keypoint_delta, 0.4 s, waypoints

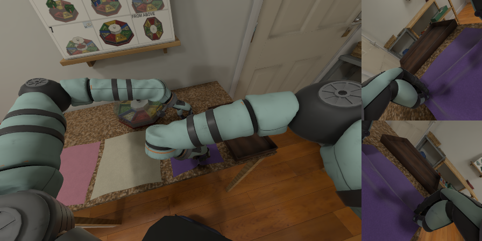R 26 423 186, 0 100 -1, 98 0 20, 0, tips 14 34 102, 19 44 105, 3 48 104. L -14 423 379, 0 100 0, -98 0 -20, 0, tips 13 -38 102, 18 -48 106, 3 -46 104. Base. Head 20 36. Camera 1265, -6 75 66, 100 8 0

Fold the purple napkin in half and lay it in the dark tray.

R500490500t501514494i498488495m500498499 L500490499496500501504500503t502488494i499514494m500503498 B499500500 E503500
